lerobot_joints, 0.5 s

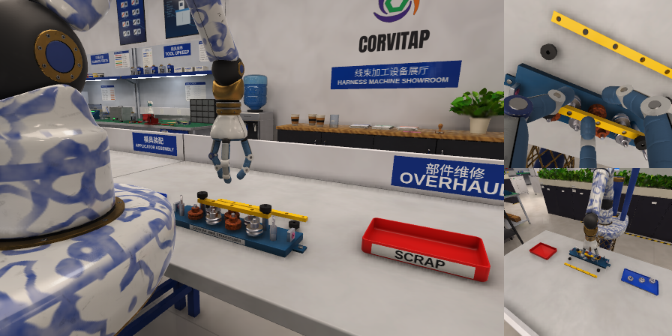R joints -9 33 -2 109 2 38 102, 499 60 928, 0 0 -100, -10 -100 0, 36, tips 0 -26 146, 23 13 147, -22 13 146. Torso joints 590. Base. Camera -94 -361 1111, 84 50 -22, 52 -86 0
{"j1.pos": -9.5, "j2.pos": 33.1, "j3.pos": -2.1, "j4.pos": 109.0, "j5.pos": 1.6, "j6.pos": 37.8, "j7.pos": 102.0, "grip.pos": 25, "thumb_x.pos": 0.0, "thumb_y.pos": -25.5, "thumb_z.pos": 146.3, "index_x.pos": 22.6, "index_y.pos": 13.2, "index_z.pos": 146.7, "middle_x.pos": -22.4, "middle_y.pos": 13.0, "middle_z.pos": 146.5, "t1.pos": 590.0, "forward.pos": 0.0, "left.pos": 0.0, "turn_left.pos": 0.0}

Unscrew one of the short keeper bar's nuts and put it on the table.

{"j1.pos": -31.0, "j2.pos": 30.3, "j3.pos": -19.5, "j4.pos": 119.3, "j5.pos": 17.6, "j6.pos": 33.3, "j7.pos": 159.1, "grip.pos": 25, "thumb_x.pos": 0.0, "thumb_y.pos": -25.6, "thumb_z.pos": 146.3, "index_x.pos": 22.4, "index_y.pos": 13.3, "index_z.pos": 146.5, "middle_x.pos": -22.5, "middle_y.pos": 13.2, "middle_z.pos": 146.3, "t1.pos": 589.8, "forward.pos": 0.1, "left.pos": 0.0, "turn_left.pos": 0.0}
